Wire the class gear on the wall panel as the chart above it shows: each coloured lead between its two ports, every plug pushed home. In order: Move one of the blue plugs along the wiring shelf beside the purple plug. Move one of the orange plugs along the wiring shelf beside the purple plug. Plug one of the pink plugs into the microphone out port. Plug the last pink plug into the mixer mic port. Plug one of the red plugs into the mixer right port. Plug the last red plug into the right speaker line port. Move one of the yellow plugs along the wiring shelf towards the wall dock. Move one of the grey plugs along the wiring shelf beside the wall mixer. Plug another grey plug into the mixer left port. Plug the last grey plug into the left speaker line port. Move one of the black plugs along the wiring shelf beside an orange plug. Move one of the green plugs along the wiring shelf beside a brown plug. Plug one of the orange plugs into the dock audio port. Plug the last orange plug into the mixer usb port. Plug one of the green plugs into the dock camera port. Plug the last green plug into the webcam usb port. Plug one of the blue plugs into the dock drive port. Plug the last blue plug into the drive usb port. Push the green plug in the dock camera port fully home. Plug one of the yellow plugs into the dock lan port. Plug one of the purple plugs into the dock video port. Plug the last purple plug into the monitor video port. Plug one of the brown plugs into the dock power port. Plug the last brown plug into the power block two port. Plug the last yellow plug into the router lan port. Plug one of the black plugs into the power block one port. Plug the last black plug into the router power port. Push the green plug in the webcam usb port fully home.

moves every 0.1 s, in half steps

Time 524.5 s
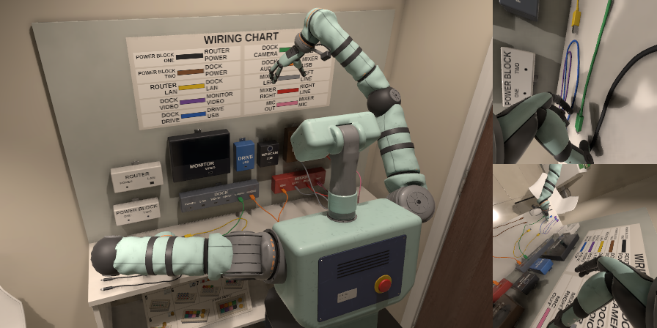C529 R536580539512585552402518492081t513490603i518589604m503590605e601586498 L414731481450585484530500405034t512493593i513429595m506463562e425648407

Lt500505503i500497502
L503504493t501504503
Lt502504502
L501506494i501498501
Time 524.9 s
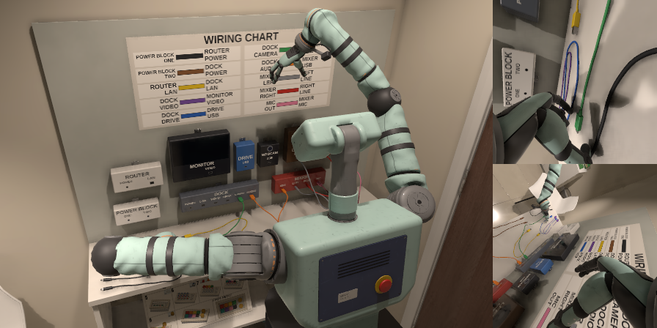C529 R536580540512585552402518492081t513490603i518589604m503590605e601586499 L414730480450585484530500405037t510495596i512427596m506463562e425648407

L501506494
Lt504503501i501498501
L501506494
Lt505503501
Lt505503500
Lt504499497i501502497
L501500494t503493495i501508495
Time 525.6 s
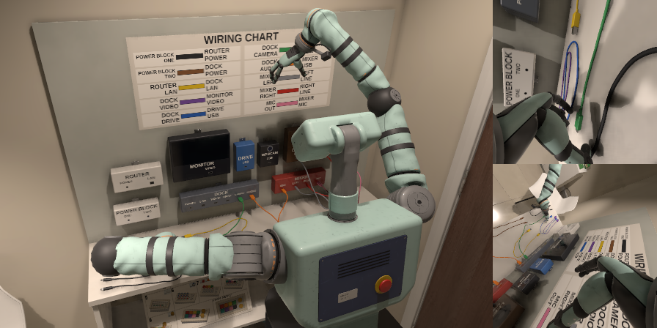C529 R536580539512585552402518492081t513490603i518589604m503590605e601586499 L414730480450585484530500405038t511495595i512426596m506463562e425648407

L502494496t503488495i501513496
L503490501502498499500t502489497i501512498
L503492501503494501500t501490499i501510500
L504496502504492502500t501491500i501505500
